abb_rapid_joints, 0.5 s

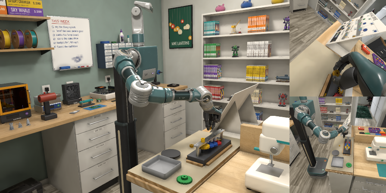R joints 62 35 -81 93 87 -53 -35, 500 13 104, -1 -1 -100, 10 99 -1, 13, tips 15 33 124, 24 61 125, 6 60 125, -10 43 56, -22 41 51. Torso joints 839. Base. Camera 990 -1192 550, -59 78 -20, 80 60 -5
MoveAbsJ [61.6,35.1,-80.7,93.0,86.5,-52.7,-34.6], vmax, fine, tool0;
g_MoveTo 13.1;
Set_thumb [14.8,32.6,124.0];
Set_index [23.5,60.9,125.2];
Set_middle [6.4,60.4,125.3];
Set_ring [-10.4,42.8,56.1];
Set_little [-21.8,41.5,51.0];
Set_torso [838.5];
Set_base [0.0,0.0,0.0];

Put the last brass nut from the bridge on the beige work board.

MoveAbsJ [37.9,31.8,-63.2,110.2,26.9,-68.5,36.8], vmax, fine, tool0;
g_MoveTo 0.2;
Set_thumb [15.9,43.5,120.5];
Set_index [22.4,53.3,122.5];
Set_middle [6.1,56.8,123.9];
Set_ring [-10.7,43.1,56.0];
Set_little [-21.4,41.5,51.0];
Set_torso [837.6];
Set_base [0.0,0.1,0.0];
